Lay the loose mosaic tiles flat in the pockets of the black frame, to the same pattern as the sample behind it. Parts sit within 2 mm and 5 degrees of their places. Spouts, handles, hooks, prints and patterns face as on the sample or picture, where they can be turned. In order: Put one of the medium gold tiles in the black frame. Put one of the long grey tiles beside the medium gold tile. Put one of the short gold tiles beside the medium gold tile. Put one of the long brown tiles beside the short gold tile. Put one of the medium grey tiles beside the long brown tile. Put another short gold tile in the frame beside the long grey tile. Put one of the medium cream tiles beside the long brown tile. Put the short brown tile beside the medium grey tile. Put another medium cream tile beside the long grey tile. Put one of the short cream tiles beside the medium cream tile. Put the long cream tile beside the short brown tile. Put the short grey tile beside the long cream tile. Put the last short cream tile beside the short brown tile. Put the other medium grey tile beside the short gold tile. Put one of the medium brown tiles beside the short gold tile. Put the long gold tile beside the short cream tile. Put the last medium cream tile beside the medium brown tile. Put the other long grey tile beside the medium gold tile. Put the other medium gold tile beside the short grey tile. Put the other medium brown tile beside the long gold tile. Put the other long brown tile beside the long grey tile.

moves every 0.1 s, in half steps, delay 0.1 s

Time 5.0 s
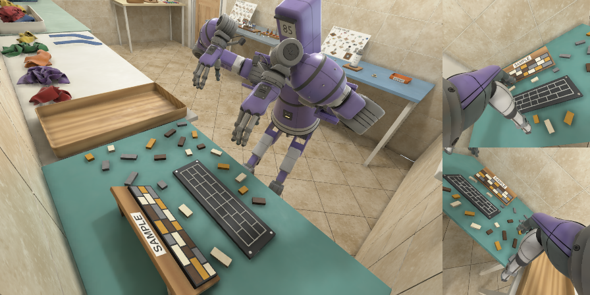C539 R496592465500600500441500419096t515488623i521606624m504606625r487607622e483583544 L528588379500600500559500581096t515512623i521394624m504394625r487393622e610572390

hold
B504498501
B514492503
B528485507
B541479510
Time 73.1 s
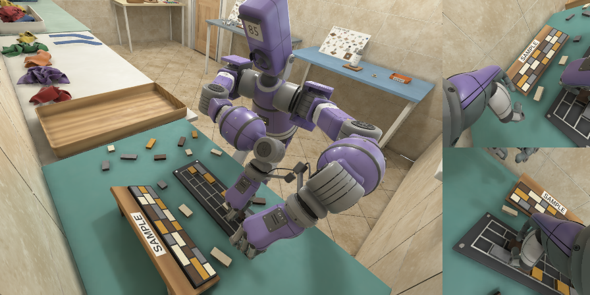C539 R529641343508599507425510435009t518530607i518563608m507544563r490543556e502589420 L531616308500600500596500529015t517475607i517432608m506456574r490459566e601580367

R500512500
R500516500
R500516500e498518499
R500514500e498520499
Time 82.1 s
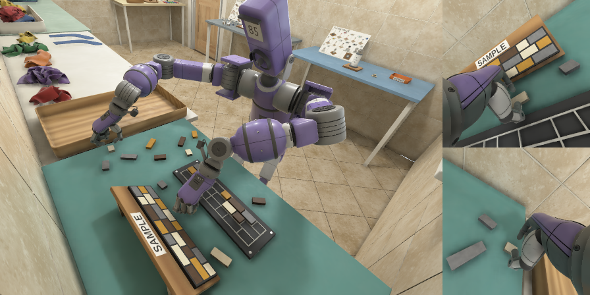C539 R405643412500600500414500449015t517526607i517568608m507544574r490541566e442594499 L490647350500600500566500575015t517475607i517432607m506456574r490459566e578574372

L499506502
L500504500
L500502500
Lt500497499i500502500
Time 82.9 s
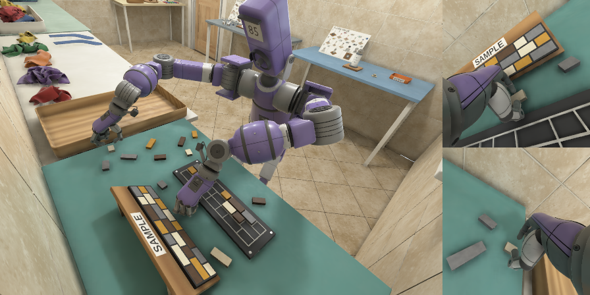C539 R405643412500600500414500449015t517526607i517568608m507544574r490541566e442594499 L490649350500600500566500575009t517471606i518436608m506456574r490459566e577574373

Lt500502500i500501500
Lt500499499i500503498m500500499r500500499
Lt501496498i501504497m500500497r500500497
Li501505497
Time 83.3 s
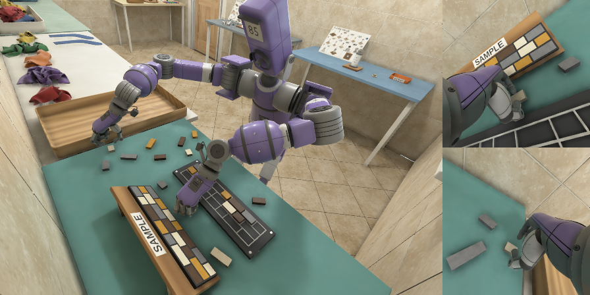C539 R405643412500600500414500449015t517526607i517568608m507544574r490541566e442594499 L490649350500600500566500575009t517471606i518438608m507456573r490459565e577574373

Lt500494498i501507497m500500497r500500497
Lm500500497r500500497
Lm500500497
Lm500500497r500500497
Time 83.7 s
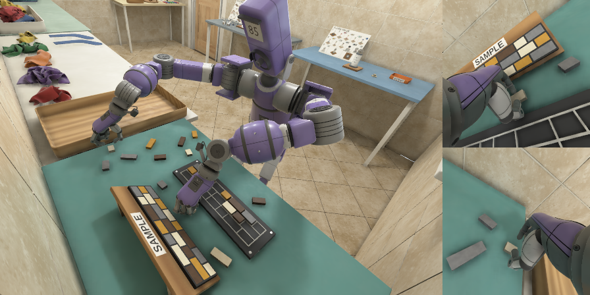C539 R405643412500600500414500449015t517526607i517568608m507544574r490541566e442594499 L490649350500600500566500575008t518470607i518438608m507456569r490459561e577574373

L500500500
L500492500m500500497r500499497
L501482503
L503470514500502500500t500494497m500500497r500499498
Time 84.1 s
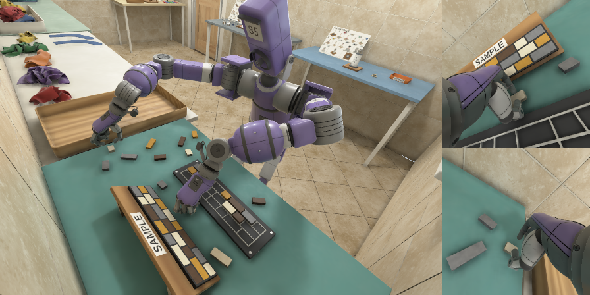C539 R405643412500600500414500449015t517526607i517568608m507544574r490541566e442594499 L490648350500600500566500575008t518470607i518438608m507456566r490459558e577574373

L506464531503504499500
L510458553505506496500e516482501
L512456571506506495500m500499499r500499499e516484501
L515468585507508493500e508480506
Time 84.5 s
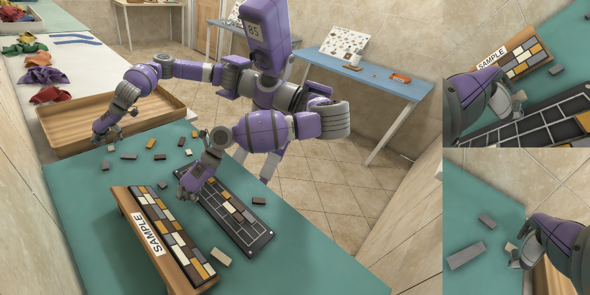C539 R405643412500600500414500449015t517526607i517568608m507544574r490541566e442594499 L492640359502600502568497573008t518470607i518438608m507456563r490458556e580570373

L515486585507510493500e503476509
L513506577504508493500
L511520558503506495500
L506520541505504496500
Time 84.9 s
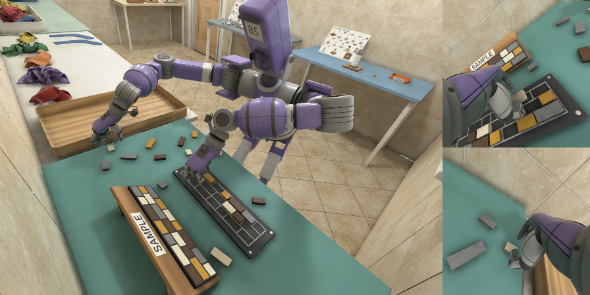C539 R405643412500600500414500449015t517526607i517568608m507544574r490541566e442594499 L495638376506600505572492569009t518470607i518438608m507455563r490457556e581566375

L503514524
L502508511501502498500
hold
hold
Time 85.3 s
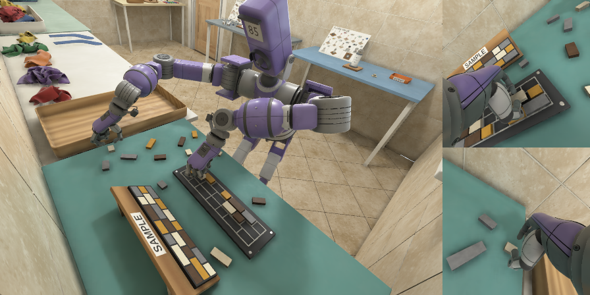C539 R405643412500600500414500449015t517526607i517568608m507544574r490541566e442594499 L495641380508599507573490567009t518470607i518438608m507455563r490457556e580567375

L500500500
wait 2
R500510500499502502500 L500506500
R501520498 L500512500
R501526498 L500516500
R501524498 L500516500
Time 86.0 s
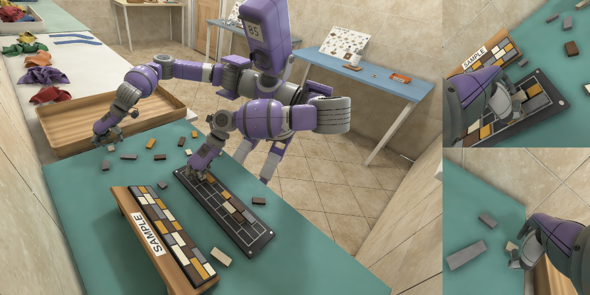C539 R405645412500600500414500450015t517526607i517568608m507544574r490541566e442595499 L495642380508599507573490567009t518470607i518438608m507455563r490457556e579567375

R500518500 L500514500
R500512500 L500510500
L498504499
R500502500t500503500i500497500 L497502501
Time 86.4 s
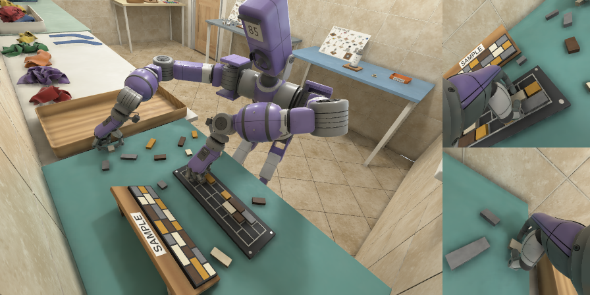C539 R405649412500600500414500450015t517526607i517568608m507544574r490541566e442596499 L495645380508599507573490567009t518470607i518438608m507455563r490457556e579569374

Rt500505500i501495500 L494502501
Ri501495500 L494502501t500495497i501505498
Ri501495500 Lt500498499i500502499
Ri500497500 Lt500501500i500499500
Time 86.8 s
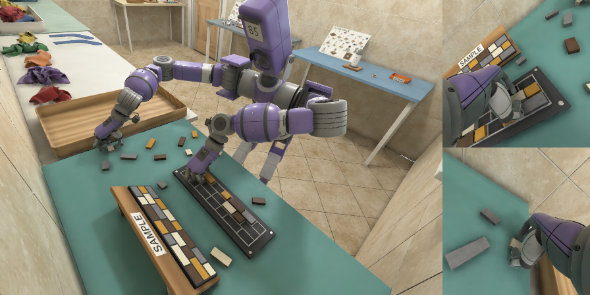C539 R405649412500600500414500450009t517530607i518564608m507544574r490541566e442596499 L495645380508599507573489567009t518470607i518438608m507455563r490457556e578569374

Rt500499499i500498499 L498502499t500502500
Rt500501498i500497498m500500498r500500498 Lt500503500i500497500
Rm500500497r500500497 Lt500503500i500497500
Rt501504498i501496498m500500497 Lt500503500i500496500
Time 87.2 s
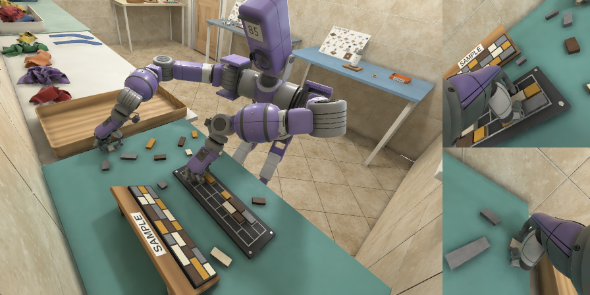C539 R405649412500600500414500450009t517529606i518562608m507544573r490541565e442596499 L494645380508599507573490567011t517472607i518436608m507455563r490457556e578569374

Rt501504498i501495498m500500497r500500497 Lt500501500m500501505r500502504
Rt500505498i501494498m500500497r500500497 Li499498500m500501506r500501505
Rt500505498m500500497 Lm500500506r500500506
Rt500506498i501493497m500500497r500501497 Lm500500506r500501506
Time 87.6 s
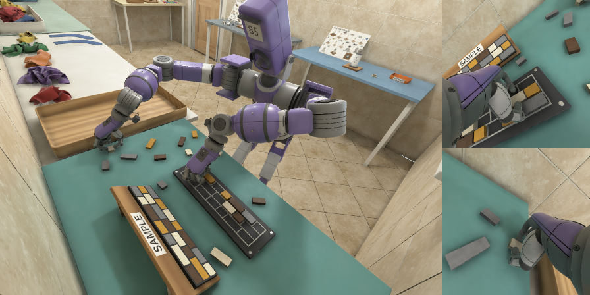C539 R405649412500600500414500450008t518530606i518563608m507544569r490541561e442596499 L494645380508599507573490567015t518474607i518432608m507456567r490459559e578569374

Lm500500505
Rt500506497m500500497r500501497 L502500501r500501503
Lm500500502
Lr500500501
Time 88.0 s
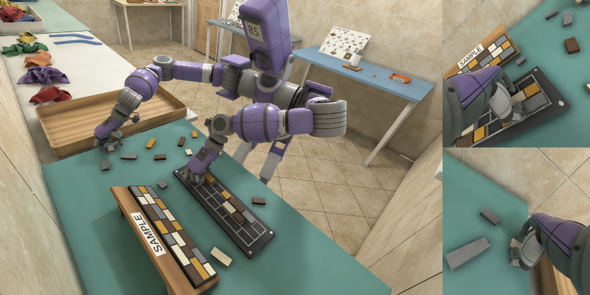C539 R405649412500600500414500450008t518530607i518563608m507544566r490542558e442596499 L495645380508599507573490567015t517474607i517432608m507456573r490460565e578569374

Rm500501498r500501499
hold
R500500500 L498498499
R500492500 L500490500
R503480499 L501480498e505488503
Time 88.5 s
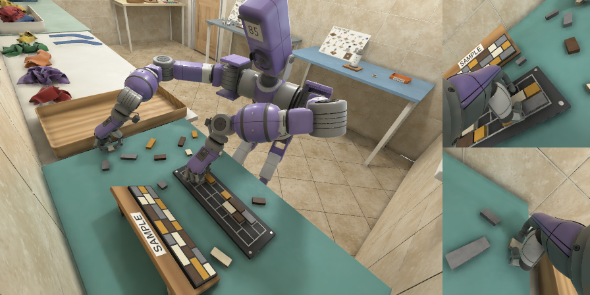C539 R405649412500600500414500450009t518530607i518563608m507545563r490543556e442596499 L495645380508599507573490567015t517474607i517432608m507456574r490460566e578569374

R516470494 L506474485500498500500e515482503
R535464485501498498500 L514472466500496500500
R560458473502496497500 L523482441502492501500
R580456465502494497500 L529492421503492499500
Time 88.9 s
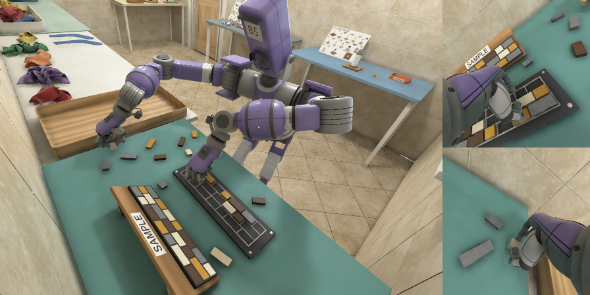C539 R410642410500600500414500449009t518530607i518563608m507545563r490543556e442595498 L496640376508599507572490569015t517474607i517432608m507456574r490460566e581567374

R592468461502494497500 L536500408501490498500e541510486
R600482456502492497500 L538500405501490498500
R599494458502492497500 L538500405501490498500
R600498456502492497500 L539502400501488498500
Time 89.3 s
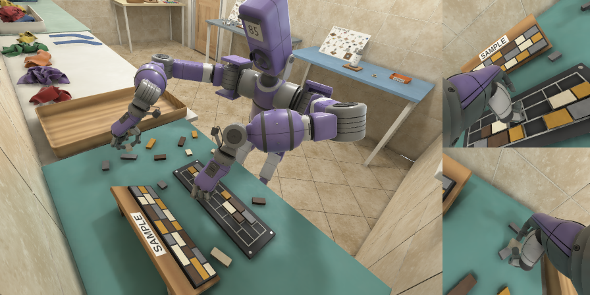C539 R430637401502600501417503445009t518530607i518563608m507545563r490543556e442592491 L504639357508599509567488574015t517474607i517432608m507456574r490460566e589569371

R600500456502492497500 L537500402500488500500
R599500458502492497500e513488439 L538500405500490500500e519514493
R599500458502494497500e515486435 L538500405500490500500e512516493
R599500458502494497500e520488431 L535500405500490500500e506518495
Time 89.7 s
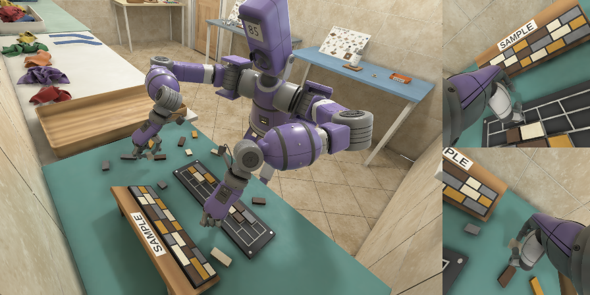C539 R451636392504600503420505440009t518530607i518563608m507545563r490543556e444590480 L512640336508599511561487578015t517474607i517432608m507456574r490460566e595574369

R599500458502492497500 L531504419501490498500
R600500456502492497500 L525508435498492499500
R600500456502492497500 L516508458498496499500
R596502459502494497500 L510510475500498500500
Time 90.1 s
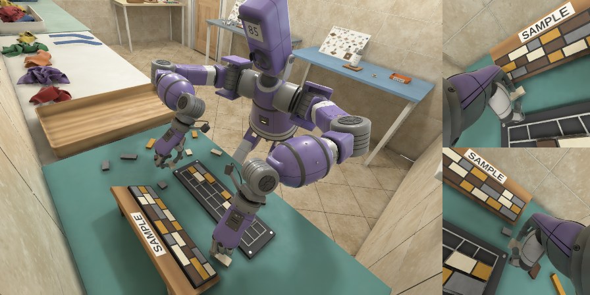C539 R472637383506600505423508436009t518530607i518563608m507545563r490543556e449588464 L518641320508599511555486582015t517474607i517432608m507456574r490460566e595578368

R582512464502494497500 L503506488500498500500
R568522471501494496500
R544522481
R527516489500498500500 L500500500
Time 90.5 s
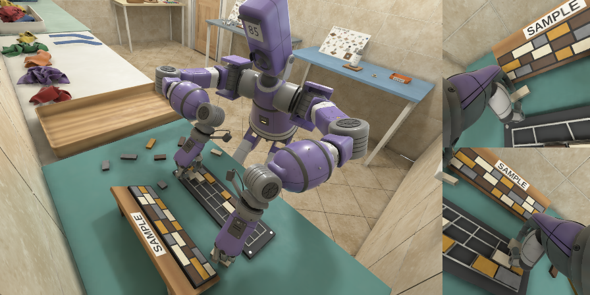C539 R489640377508599507426510433009t518530607i518563608m507545563r490543556e456589451 L519642318508599512555486583015t517474607i517432608m507456574r490460566e595579368

hold
R504502498
hold
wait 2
R500506500 L500510500
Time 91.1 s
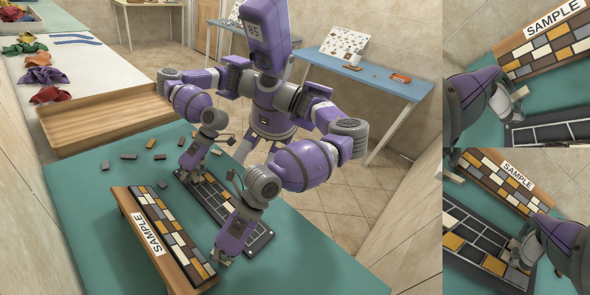C539 R491641375507599507427510433009t518530607i518563608m507545563r490543556e458590448 L519642318508599512555486583015t517474607i517432608m507456574r490460566e595579368

R500512500 L499522502
R500516500 L499526502
R502516501 L500524500
R502514501 L502518501
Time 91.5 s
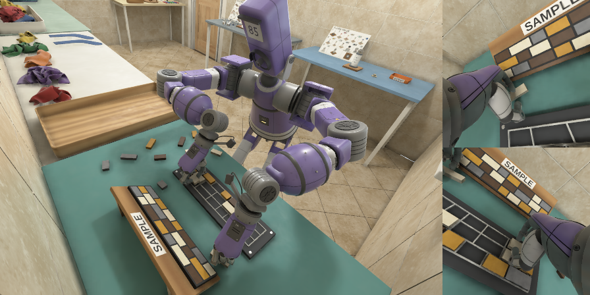C539 R491643375507599507427510433009t518530607i518563608m507545563r490543556e458591448 L519646318508599512555486583015t517474607i517432608m507456574r490460566e594581367

R500510500 L502512501
R499504497 L500506500
R499502497 Lt500500499
R499502494 L504506505
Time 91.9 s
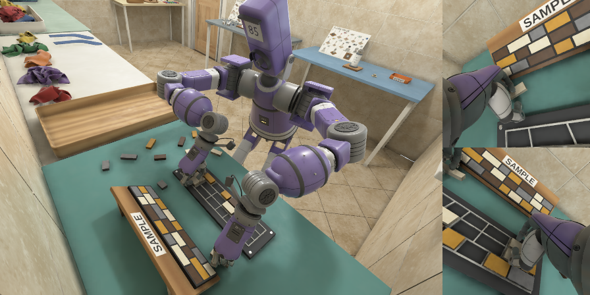C539 R491645375508599507427510433009t518530607i518563608m507545563r490543556e458592448 L519648318507599511555486583015t517474607i517433607m507456574r490460566e595582367

R500502493t499504498i501494497 L508506513
R501502496t500501499i501498499 L510506514e515490503
Rt501499500i500501500 L512506515e513490502
Rt501498500i500502500 L510506514i500500501e513492502
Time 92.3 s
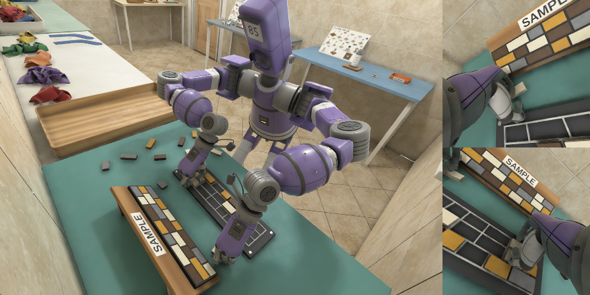C539 R491646375507599507427510433009t517530607i518563608m507545563r490543556e458593447 L520648320507599511555487583015t518474606i517432607m507456574r490460566e596581367

R500500500t500497500i499503500 L510506514
Rt499496500i499505500m500499502r500499502 L508506510
Rm500499506r500499505 L505504506
Rt500499500r500498506 L502502504
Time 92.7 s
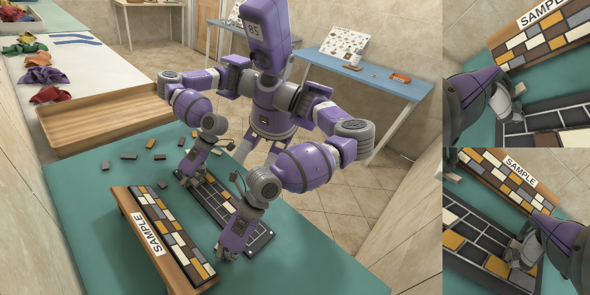C539 R491646375507599507427510433015t517526607i517567608m507544564r490542557e458592447 L522647322507599511555487583015t518474606i517432608m507456574r490460566e599580367

Rm500500506r500498506 L500498500499500502500
R500500500m500500505r500499505 L493496493492502504500
Rm500500504 L488494485487502508500
Rm500500503 L487496484486500510500
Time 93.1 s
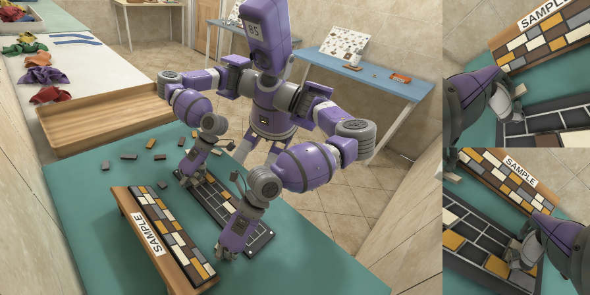C539 R491646375507599507427510433015t517526607i517568608m507544572r490540565e458592448 L521647321505600507555491583015t518474606i517432608m507456574r490460566e600580367

L488498485487498508500
L492500490492500504500i500500499
hold
L498500499499500502500
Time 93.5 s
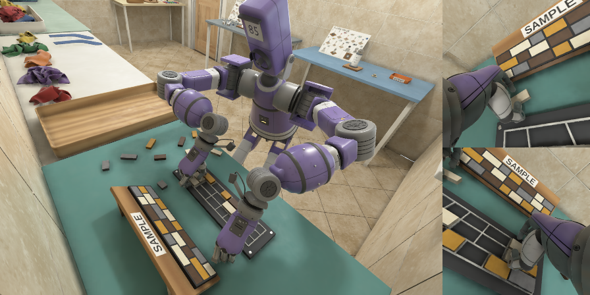C539 R491646375507599507427510433015t517526607i517568608m507544574r490540566e458592448 L519647318500600500556500583015t518474606i517432608m507456574r490460566e600580367

hold
L500500500
hold
R500498500 L500502500
R500490500 L500508500
R497482501 L499514497500502500500
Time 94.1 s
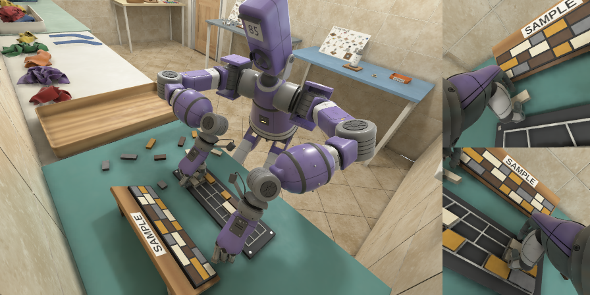C539 R491646375507599507427510433015t517526607i517568608m507544574r490540566e458592448 L519647318500600500555500583015t518474606i517432607m507456574r490460566e600580367

R483472500501500498500 L499512497
R463470501501498498500 L498506499t500497500i500502500
R434480501502494497500 Lt500495500i501505500
R416494503502492497500 L500502500
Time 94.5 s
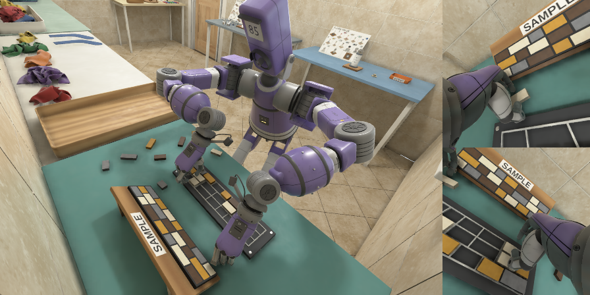C539 R488640375508599507427511432015t517526607i517568608m507544574r490540566e457590450 L519649317500600500556500583014t518474606i517432607m507456574r490460566e600581367

R418504503502492497500 L500502500i501505500
R431508502503494499500 Li500504500
R451510501502496501500 Lt500502500i500501500
R473510501500496500500 Lt500499499i500502499m500500499r500500499
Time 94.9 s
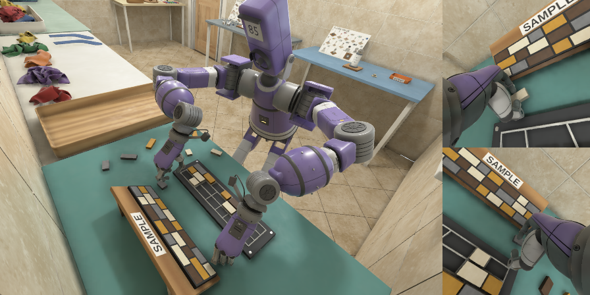C539 R471640375510599510431514429015t517526607i517568608m507544574r490540566e452591457 L519649317500600500556500583008t517470607i518437608m507456574r490460566e600581367

R487508501 Lt500496498i500504498m500500497r500500497
R494504501 Li501505498
Lt500494498i501507498m500500497r500500497
Li501507497m500500497r500500497
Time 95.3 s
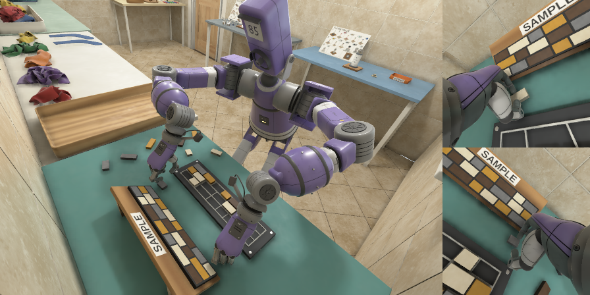C539 R467642376509599510433514427015t517526607i517568608m507544574r490540566e451592459 L519649317500600500556500583008t517470606i518437608m507456572r490460563e600581367

Lm500500497
Lm500500497r500500497
hold
Lm500500497r500499497
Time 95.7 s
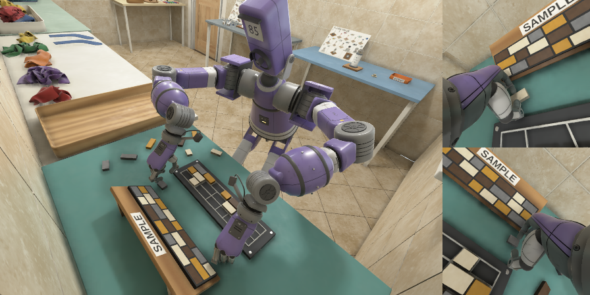C539 R467642376509599510432514428015t517526607i517568608m507544574r490540566e451592459 L519649317500600500556500583008t517470607i518437608m507456568r490460560e600581367

L500500500
R500510500 L500492500m500500497r500499498
R500520500 L501482503500502500500
R500524500 L504470515501506498500
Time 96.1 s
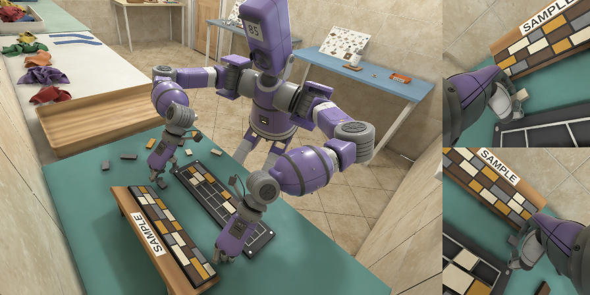C539 R467643376509599510432514428015t517526607i517568608m507544574r490540566e451592459 L519648318500600500556500583008t517470607i518438608m507456565r490458557e600581367

R500524500 L509462530504510498500m500499499r500498499e522472507
R500518500 L515456553506516495500
R500510500 L521458570507522493500
R500506500 L519480571507522493500
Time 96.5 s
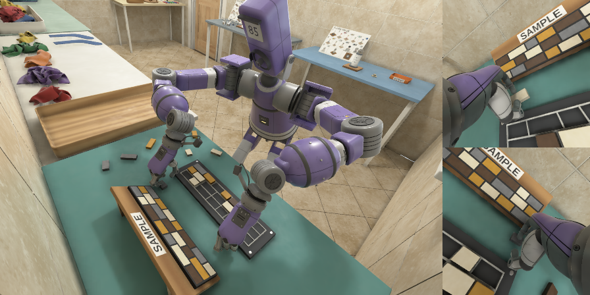C539 R467647375509599510433514428015t517526607i517568608m507544574r490540566e451595459 L521641324502600502562497578009t517470607i518438608m507455563r490457556e604576368

R502506501e501494498 L517504560507520493500
R505504506 L512514539506514495500
R509504511 L506512523504508498500
R513504513 L504508512
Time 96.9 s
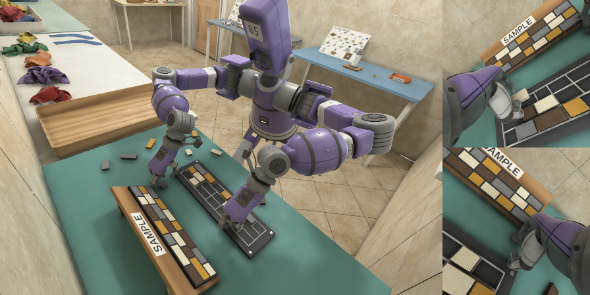C539 R468647376509599509432513428015t517526607i517568607m507544574r490540566e451594459 L524640337507600506572491569009t517470607i518438608m507455563r490456555e610575369

R513504513 L501504506503502499500
R513504513
R511504512
R509504511i500499501
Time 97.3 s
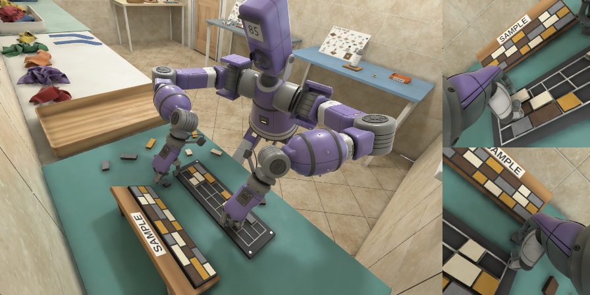C539 R470647378509599509432513428015t517526607i517568607m507544574r490540566e450594461 L525641338507599507573490567009t517470607i518438608m507455563r490456555e611575369

hold
R502500504
R500498500500500500500
R494494491494500505500
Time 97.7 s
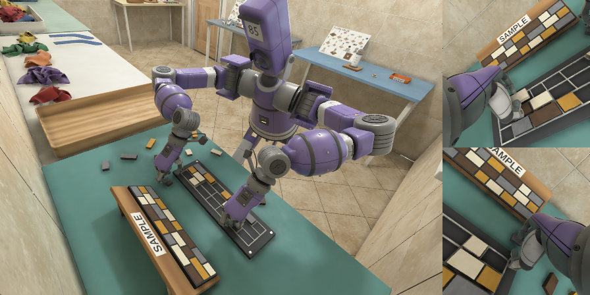C539 R471647380509599510432513428015t517526607i517568608m507544574r490540566e450594461 L525641338507599507573490567009t517470607i518438608m507455563r490456555e611575369

R487492484489500512500
R487496484488500511500
R490500486489500509500i500500499
R492500490
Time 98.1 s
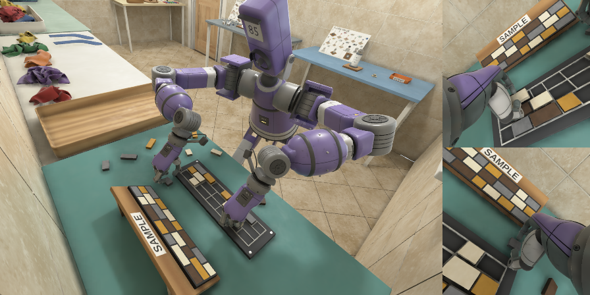C539 R469646377503600503432505427015t517526607i517568608m507544574r490540566e450594461 L525641338507599507573490567009t517470607i518438608m507455563r490456555e611575369

R496500495498500503500
hold
hold
hold
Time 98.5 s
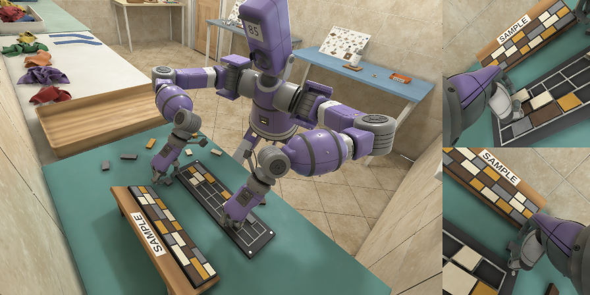C539 R468646375500600500432500427015t517526607i517568607m507544574r490540566e450594461 L525641338507599507573490567009t517470607i518438608m507455563r490456555e611575369

R500508500 L500506500498498499500
R500514500 L500512500
R500514500 L500516500
R500508500t500503499i500497500 L500516500
R500504500t500505499i501495500 L500514500
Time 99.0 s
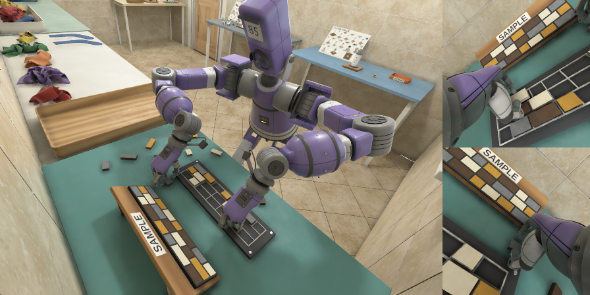C539 R468649375500600501432501427015t517526607i517568607m507544574r490540566e450595461 L525643338508599507573490568009t517470607i518438608m507455563r490456555e610576369

Rt500505500 L500510500
Ri501495500
Rt500499500i499500500 L497502501
Rt500499499i500498499 L494502501
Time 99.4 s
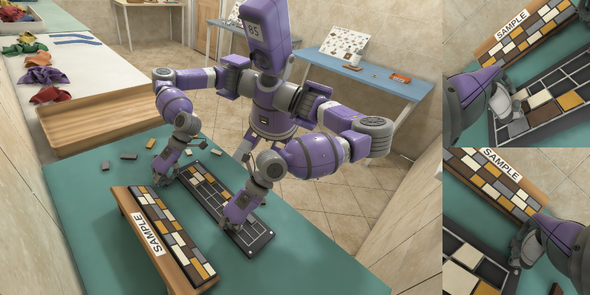C539 R468649375500600500432500427009t517530607i518563608m507544574r490540566e450595461 L525645338508599507573490568009t517470607i518438608m507455563r490456555e610577369

Rt500502498i500496498m500500497r500500497 L493504500t500495497i501505498
Rt500506498i501493498 L496502499t500498499i500502499
Ri501494498m500500497r500500497 Lt500501500i500499500
Ri501493497m500500497r500500497 L500500500t500502500
